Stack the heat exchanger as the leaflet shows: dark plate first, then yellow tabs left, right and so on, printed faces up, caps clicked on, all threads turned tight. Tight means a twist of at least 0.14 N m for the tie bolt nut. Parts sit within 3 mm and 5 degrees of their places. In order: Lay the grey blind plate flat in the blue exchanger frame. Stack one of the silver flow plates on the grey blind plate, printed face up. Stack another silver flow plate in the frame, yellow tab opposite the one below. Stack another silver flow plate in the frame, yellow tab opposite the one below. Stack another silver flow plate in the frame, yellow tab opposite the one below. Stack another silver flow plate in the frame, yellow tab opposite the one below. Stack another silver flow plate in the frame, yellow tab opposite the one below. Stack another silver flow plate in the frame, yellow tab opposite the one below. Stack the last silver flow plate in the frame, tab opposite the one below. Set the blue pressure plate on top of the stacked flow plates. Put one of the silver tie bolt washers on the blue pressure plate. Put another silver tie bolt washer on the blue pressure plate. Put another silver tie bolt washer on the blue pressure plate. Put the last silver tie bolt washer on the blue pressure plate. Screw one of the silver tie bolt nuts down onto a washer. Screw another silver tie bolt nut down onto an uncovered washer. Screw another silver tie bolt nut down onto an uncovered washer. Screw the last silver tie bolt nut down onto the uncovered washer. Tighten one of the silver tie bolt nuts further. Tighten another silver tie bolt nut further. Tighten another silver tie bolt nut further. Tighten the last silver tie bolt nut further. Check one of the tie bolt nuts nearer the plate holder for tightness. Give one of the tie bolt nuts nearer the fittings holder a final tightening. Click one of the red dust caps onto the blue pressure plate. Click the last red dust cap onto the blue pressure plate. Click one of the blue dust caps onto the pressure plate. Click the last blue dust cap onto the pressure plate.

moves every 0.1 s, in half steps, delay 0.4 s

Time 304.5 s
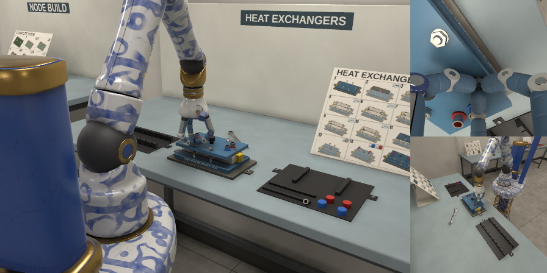C520 R490607514500600500405500531008t500488632i510506632m490506632e471496453

R502502501497614501500
R500502500498614499500
R500502500500616500500
R500502500500616500500
R500502500500614500500
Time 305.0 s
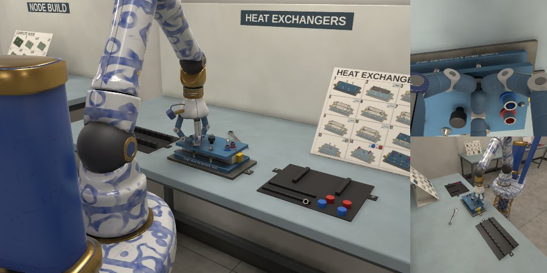C520 R490607514500600500481500598008t500488632i510506632m490506632e465495455

R500502500500614500500
R502502501500614500500
R502502501500614500500
R500502500500614500500
R500502500500614500500
